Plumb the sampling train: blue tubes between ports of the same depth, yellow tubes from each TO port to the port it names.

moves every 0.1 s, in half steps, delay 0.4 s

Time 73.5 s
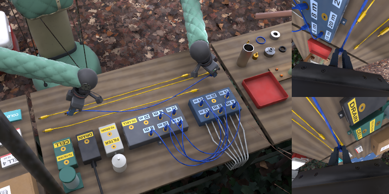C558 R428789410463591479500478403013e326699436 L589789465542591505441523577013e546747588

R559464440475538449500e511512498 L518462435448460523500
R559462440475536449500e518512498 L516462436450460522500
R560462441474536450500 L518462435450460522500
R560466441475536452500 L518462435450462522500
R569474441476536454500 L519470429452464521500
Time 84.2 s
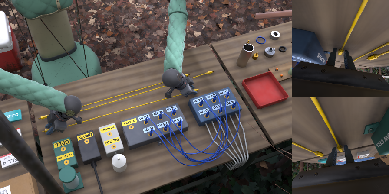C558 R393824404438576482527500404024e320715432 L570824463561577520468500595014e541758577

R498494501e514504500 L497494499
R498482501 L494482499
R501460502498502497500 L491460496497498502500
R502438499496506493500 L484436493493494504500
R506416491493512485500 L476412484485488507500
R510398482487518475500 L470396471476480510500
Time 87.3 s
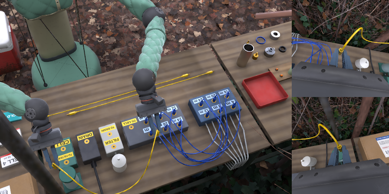C558 R424774343526565429406500465013e294712433 L512773376526565429406501466013e511772536

R495564548e508532495 L413562519
R495566534 L442566513
R498560520 L465560508
R500544512 L482546504
R500526507 L490528504
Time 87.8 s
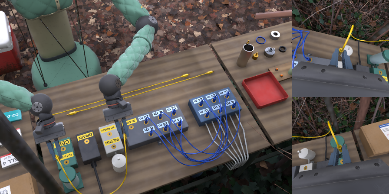C558 R422787357527565429406501465013e290718433 L481786379527564428406500465013e505784535

R499510506 L496510505
hold
hold
hold
hold
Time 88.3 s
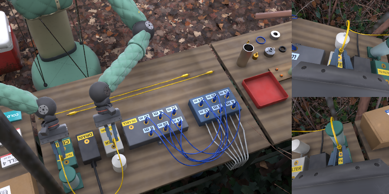C558 R421800361527565429406500465013e290724432 L474799380527564428406500465013e502790536

hold
R502496503 L502496503
R503494505 L505496504
hold
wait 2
R504506502 L497506502
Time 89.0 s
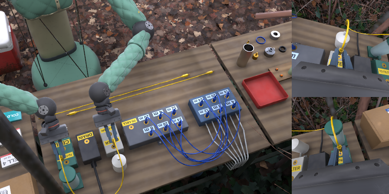C558 R421800361527565429406500465013e290724432 L474799380527564428406500465013e502790536

R508516505e526512496 L494516501
R510524505 L491524501498502501500
R509524504 L494526501
R505524504498500501500 L498526504
R502518503 L498520504
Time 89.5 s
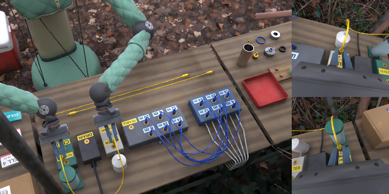C558 R422802362527565429406500465013e291725432 L474801380527564428406500465013e502791536

R499518503500500500500 L499518503503500501500
R499520503503502501500 L499520503
R500528500 L501528502506500501500
R500536500507500503500e524520497 L501536502507500503500
R500538500e524518497 L501538502509500504500
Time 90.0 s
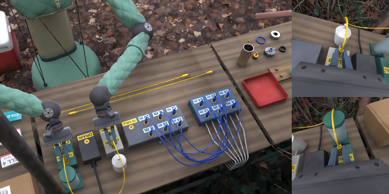C558 R423808362527564428406500465013e293728432 L473807380526564428406500466013e501794537

R500544500508500505500e522516498 L501544502
R500544500509500504500 L500544500
R500540500 L500542500
R500522500507500503500 L499522503507500503500
R500510500504500502500 L499510503504500502500
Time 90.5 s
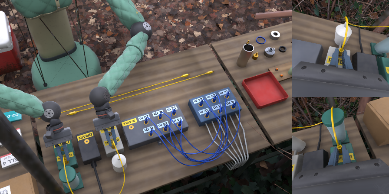C558 R423809362526564428406500466013e295730431 L472809380527563427406500466013e500795537

R500500500501500502500 L499502503
R498492501500500500500 L499494503503500501500
L499492503
L499492503500500500500
R501490502
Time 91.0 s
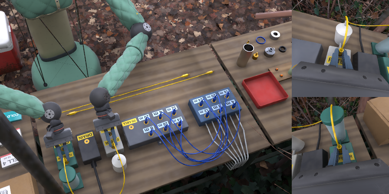C558 R423811362526564428406500466013e294730432 L473810380526564428406500465013e500796537

hold
hold
R500494504
hold
hold
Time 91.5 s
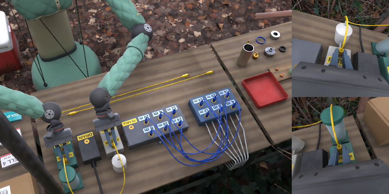C558 R423811362526565428406500466013e294729432 L473810380526564428406500465013e501796537

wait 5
R500494504500500500511 L499492503498500501514
hold
hold
hold
L502500503
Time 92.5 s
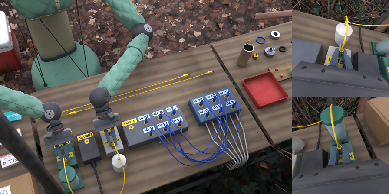C558 R423811362526565428406500466013e293729432 L473810380526564428406500465017e501795537

R499490506 L500492507
R494474513498498501500 L498478515
R491458527499498503500 L497462530502502499500
R491450539500496504500 L504452545505504497500
R492450547505492511500e499464503 L523450559511508495500
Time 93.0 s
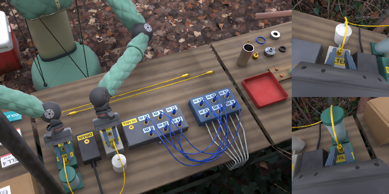C558 R423810362526565428406500466024e293729432 L472809381526564428406499465027e501795538

R492454552509488518500 L546454570516514492500
R497460556513480525500 L575462583524520490500
R499472555515476531497 L594474590532524487497
R499474555516474533500 L606476594535526485500
R501476554517474534500 L605480593535526485500
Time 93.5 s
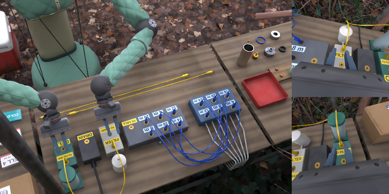C558 R421798372526568432409494460024e289720433 L476798393525568431404505471027e511790544

R497478556518474536500e539460502 L611478596537528484500
R500480557517474534500e542462502 L609480595537528484500
R500484557516472537500 L613484599539528483500
R500492557518470541500 L611492598541530482500
R501502558520468544500 L611502598542532481500
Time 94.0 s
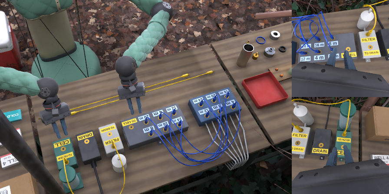C558 R420792387515585449427475436021e291708435 L505792419521585451403525502024e529776562

R500508557521466546500 L611508598544534480500
R501512554521466546500 L610514597546534479500
R500514557521464546500 L612512597547536478500
R500514557521464546500 L610512597548536479500
R499512555521466546500 L610510597546534479500
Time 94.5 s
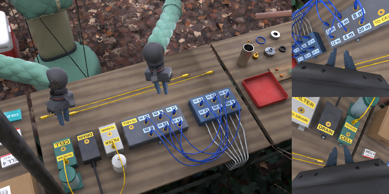C558 R421792401496593464457466416021e303700435 L532792442525594475413533536024e540763579

R498512553521466546500e590504505 L608510593546534479500
R498514553521466546500e594508507 L609512592546534479500
R500520549519468542500e590516508 L603518586542532481500
R499532543518472536500 L590528576536528482500
R498546534515476531500 L574544562530524484500
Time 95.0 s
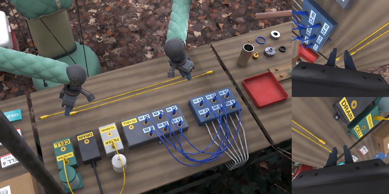C558 R421796415466591476500475403021e322698436 L562796468540591505436524573024e546753592

R498560527511482526500 L557556549525520487500
R499566522509486518500 L540564538520514490500
R499560517506490510500 L529560527513510494500
R497544511503494505500 L518542517507506496500
R497526507500498504500 L509522511503504498500
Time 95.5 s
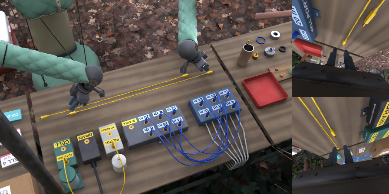C558 R421807425444579478529494405021e340703438 L585807487556580520459505591024e549751602

R498508504 L500506504
R498500501500500500500
hold
hold
L498496501
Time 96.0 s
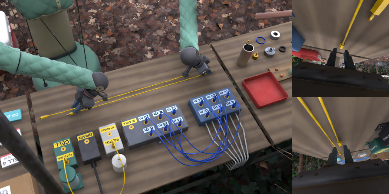C558 R422817428439576477534499406021e345710438 L590817491560577523465500594024e549754604

hold
R496498500 L496496500
hold
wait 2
R492500498 L501498502
R486506497500498500500 L503504505501500497500
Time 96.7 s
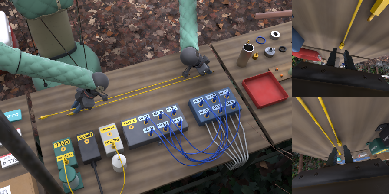C558 R421817428439576477534500406021e345710438 L590817491560577522465500594024e549754604

R483514496502498499500 L506512506
R483518496 L506518506
R486522497 L505520504
R492520498e517520501 L501518502
R497514499 L498512501
R498506501 L498506504
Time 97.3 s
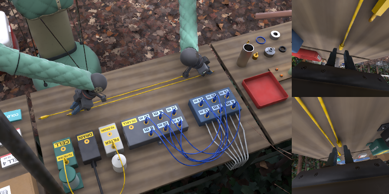C558 R419820427440577477535500406021e343711437 L591820492560576523465500594024e548755604

hold
hold
R497500502500500500479 L498498501500500500476
hold
hold
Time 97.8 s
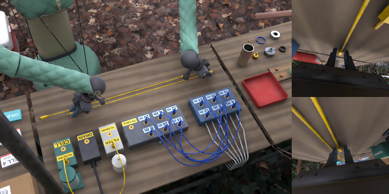C558 R418824427440577477535500406021e344713437 L592824492561576523465500594024e548756604

hold
hold
hold
R498492501 L496490500
R498482501 L494480499
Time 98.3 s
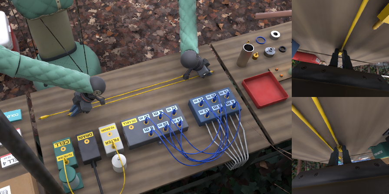C558 R418824427440576477535500406013e344713437 L592824492561576523465500594013e548756604

R500462500501502497500 L491460496498498501500
R502444496499504494500 L485442491495494503500
R502424487494510487500 L475422478487490506500
R502408477489516479500 L468408463479484508500
R501400464485524469500 L461398449469476515500
R501392452483530461500e434456501 L457388435462470519500
R501394445481534458500e430460501 L457392428458466519500
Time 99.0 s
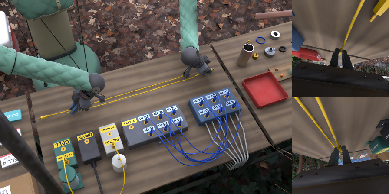C558 R419813425443579478532497405013e339706437 L589813489558579521461504592013e549753604

R505398443479536454500e433470502 L459396422453464520500
R509414435479538452500e439486500 L463412414452462521500
R514430428478538450500e450498498 L473430411453462522500
R522446418475540449500 L478446401448462523500
R524456414475540449500 L482456396447462521500
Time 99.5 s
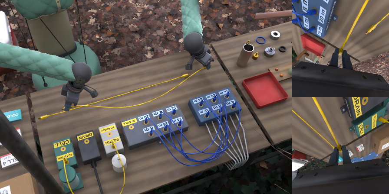C558 R420786413467591477500475403013e319693437 L579786472541591505436525573013e548748596

R525464411475540449500 L485462396447460521500
R523462408476540447500 L484458395447460524500
R523464412474538448500e489524493 L486460398448462523500
R521464412475538449500e496524493 L483462397449462520500
R520470415478536453500e506530491 L472470395452464518500
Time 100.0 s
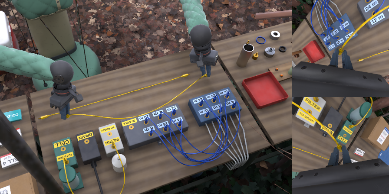C558 R427773391499593464452468418013e305693437 L574772445525593473410532530013e544751583

R516484417482532459500e514538489 L459480393458468516500
R511500420484526467500e523540488 L441496393466474514500
R508510422486520473500 L426508393473480510500
R505520429486516478500 L414516396476484508500
R504522434490516480500 L408518397478486507500
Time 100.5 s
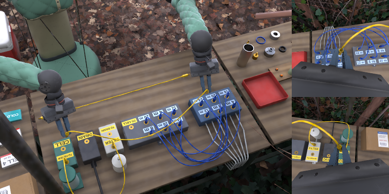C558 R432765368521580443418483446013e300698436 L568765418522580443402517487013e538757569

R498524447492514484500 L406520413483486506500
R494524464492512486500 L400522430484488505500
R483528499494508490500e501530494 L397524467488492503500
R472530531495506492500e483526496 L390530500492496503500
R461530562e468520498 L387532535497498502500
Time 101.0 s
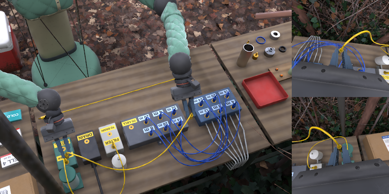C558 R434770349526569432408496461013e303707434 L547770390525569432405504469013e526764551

R455536580e458522500 L385534553
R454538585e461522501 L384538560
R456544581e463522502 L394540557
R463552570 L409552550
R471560556 L426560539
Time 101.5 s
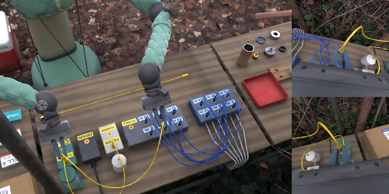C558 R426779358527564428406501465013e293710434 L518778392527565429406500465013e524775552

R482562539 L449564527
R487556525e510534494 L467556516
R492542514e513524494 L481544512
R497526511e516518495 L489526509
L496512505
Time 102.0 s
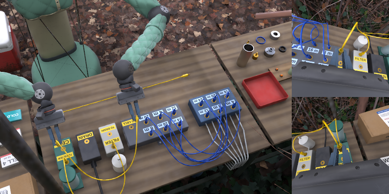C558 R417793374527565429406501465013e284717434 L495792403527565429406500465013e522786557

R500500504
hold
hold
hold
hold
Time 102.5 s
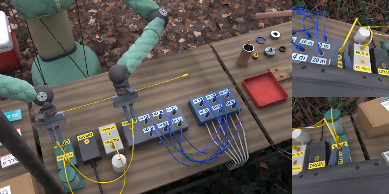C558 R416800376527565429406501465013e284720434 L492799404527565429406500465013e521790559

R502496503 L502496503
L503496505
R502496503
hold
hold
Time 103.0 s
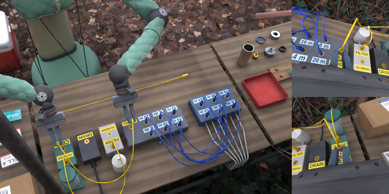C558 R416800376527565429406501465013e284720434 L492799404527565429406500465013e521790559

hold
R504504502 L497506502
R506514506e525510494 L492516503e487508498
R509522506498500501500 L490524504498500501500e487510498
R506522506 L493524504
R503526505 L496526505
R501518502 L498518501
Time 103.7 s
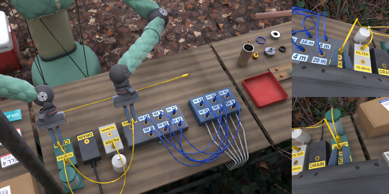C558 R417801376527565429406501465013e285720434 L492801404527565429406500465013e521790559

R501516502 L500516500
R499520503503500501500 L499520503501500502500
R500528500 L500528500504500502500
R500534500507500503500e523518495 L500534500507502503500
R500536500e521510496 L500538500
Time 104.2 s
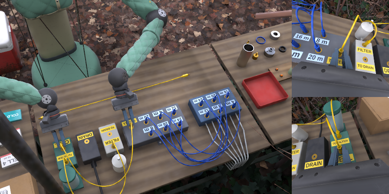C558 R418808377527565428406500465013e287723433 L491807404527565429406500465013e520793561

R500540500 L500542500508500502500
R500538500508500502500 L500536500
R500530500 L500534500
R500520500507498503500 L500524500507500503500
R501508502504498502500 L498514501504500502500
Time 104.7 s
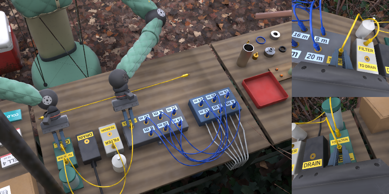C558 R418810377527564428406500465013e289725433 L491809404526564428406500465013e519794560

R501500502501500502500 L498504501503500501500
R501492502500500500500 L498496501500500500500
R501490502 L499494503
hold
hold
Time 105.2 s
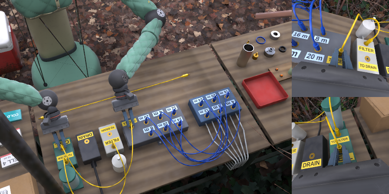C558 R418810377527564428406501465013e288725433 L491809404527564428406500465013e519795561

hold
hold
R500494504500500500500
hold
hold
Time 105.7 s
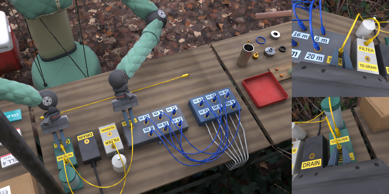C558 R418810377527565429406501465013e287725433 L491809404527564428406500465013e520794561

hold
R499494503500500500514 L499494503500500500514
hold
hold
L499496503
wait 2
R500496504 L499496503
R498484508497500499500 L498488508
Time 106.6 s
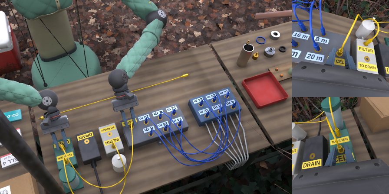C558 R418810377527565429406501465027e287724433 L491808404527564428406500465027e520794561

R493470516 L497476518
R489458528499498503500 L496460531502502499500
R486452537504494510500e493468504 L504452545507506496500
R481448545508486516500e493454507 L519448561516514492500
R475450551512478528497e492442510 L542452575528522488497
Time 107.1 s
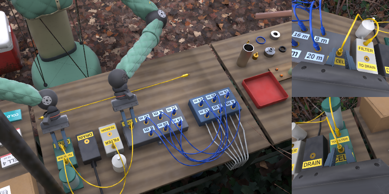C558 R417808378527564428406501465027e285724433 L491808405527565428406500465027e520794562

R468456555517470539500 L564458587539530483500
R466462554521466546500 L581466596547534480500
R463468551525462551500 L588470600552538477500
R465476550526460552500 L586478597552540477500
R465488550526460552500 L584486594552540477500
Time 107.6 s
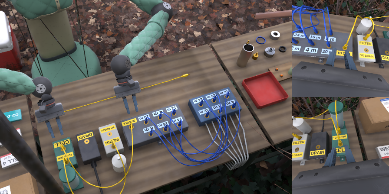C558 R411795390524575438414486450024e280710436 L498795422523575438403514481024e532781571

R469498548526460552500e549464500 L581498589553540476500
R471506544524460553500 L576508585553540476500
R470512542525460555500 L575514583555540475500
R472516541526460552500 L570516579553540476500
R472516541526460552500 L572514578553540476500
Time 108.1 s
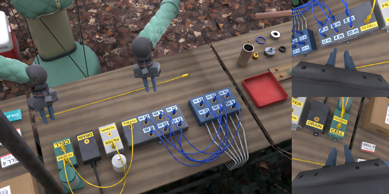C558 R403791402505591459445469423024e282696439 L518791445523591465408532522024e542763584

R470516540523462552500e571510489 L571514576552538477500
R472516539522462550500e565534483 L569514573549538477500
R473524536522464547500e563536484 L565520570547536478500
R476534529519468542500e570532487 L557532561542532481500
R480550524515474535500e571532489 L548548550534526483500
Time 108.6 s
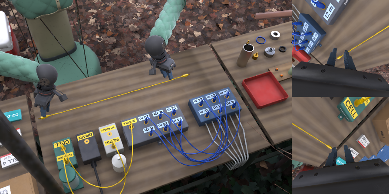C558 R396795412472593476493473404024e297692438 L538795466537593499432528568024e546753590

R484562519511480526500e564538489 L536560539527520486500
R488566515509486518500 L521566527520516490500
R490560511506490513500 L513556518513510494500
R493542507504494507500 L507538512507506496500
R494524506 L504522510
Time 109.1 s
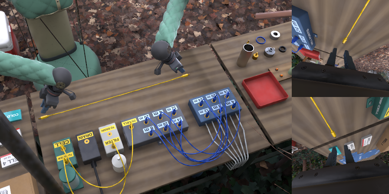C558 R390805420445581478528493404024e310698435 L554805482555581519459507591024e547751596

R497508502500500500500 L499508506
L498498501500500500500
hold
R498498501
hold
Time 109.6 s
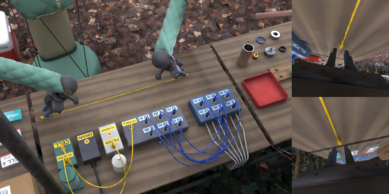C558 R389817422440577478535500406024e315704434 L557817486560577522465500594024e547753597

hold
R496498500 L496496500
L494494499
R496498500
hold
hold
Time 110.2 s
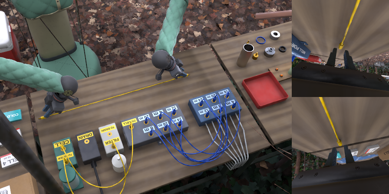C558 R389817422440577478535500406024e315704434 L557817486560577522465500594024e547753597

R493502500 L502502503
R489508497 L506506506
R483516496 L510512505502498499500
R483522496500498500500 L510518505
R487524498 L507522503
R494520499 L501518502
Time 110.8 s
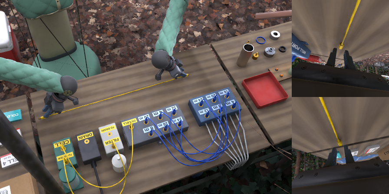C558 R388818422440577478535500406024e315705434 L557818486560577522465500594024e547754597

R497514499 L498512501
R498508501 L498506501
L498502501
hold
hold
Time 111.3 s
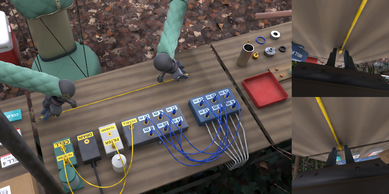C558 R385823421440576477535500406024e314708433 L559823486560576523465500594024e547756597

R498502501500500500476 L497500502500500500476
hold
hold
hold
hold
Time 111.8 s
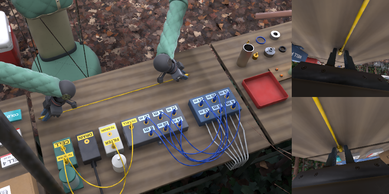C558 R385824421439576477535500406024e315709433 L559824486560576523465500594024e547756596

hold
R498494501 L497492499
R499484503 L494482499
R503462501501502497500 L491462496498500501500
R506442499499504494500e496476505 L488442491495498503500
R511422491496508486500e481466507 L485420479489492509500
R513408480495512477500e463464509 L482404467482486513500
